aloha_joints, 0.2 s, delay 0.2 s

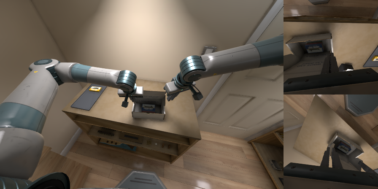R joints 115 35 -112 131 -100 70 73, 533 -125 206, 33 5 -94, -40 91 -9, 10. L joints 89 32 -93 129 -117 91 100, 552 99 146, 41 0 -91, -4 100 -2, 2. Torso joints 750. Base. Camera 137 7 618, 71 7 -71, 10 -100 0
[1.550, 0.555, -1.615, 2.249, -2.039, 1.592, 1.743, 0.01, 2.006, 0.606, -1.953, 2.278, -1.739, 1.223, 1.267, 0.08, 0.750, 0.000, 0.000, 0.000]

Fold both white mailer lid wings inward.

[1.551, 0.555, -1.615, 2.249, -2.040, 1.592, 1.744, 0.00, 2.095, 0.583, -1.876, 2.107, -1.426, 1.275, 0.440, 0.00, 0.750, 0.000, 0.000, 0.000]
